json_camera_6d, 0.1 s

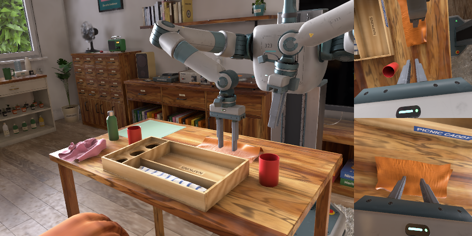R 198 110 1157, 6 96 29, -77 -14 63, 50. L 319 16 972, -7 92 38, 64 -25 72, 16. Base. Camera 460, -6 -96 -28
{"right": {"position": [0.198, 0.110, 1.157], "rotation": [-0.640, 0.257, -0.724, -0.766, -0.140, 0.627], "gripper": 0.050}, "left": {"position": [0.319, 0.016, 0.972], "rotation": [-0.765, -0.297, 0.572, 0.641, -0.255, 0.724], "gripper": 0.016}, "base": [0.000, 0.000, 0.000]}

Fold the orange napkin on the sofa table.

{"right": {"position": [0.198, 0.112, 1.158], "rotation": [-0.640, 0.256, -0.724, -0.766, -0.140, 0.628], "gripper": 0.050}, "left": {"position": [0.319, 0.016, 0.972], "rotation": [-0.765, -0.297, 0.572, 0.641, -0.255, 0.724], "gripper": 0.016}, "base": [0.000, 0.000, 0.000]}
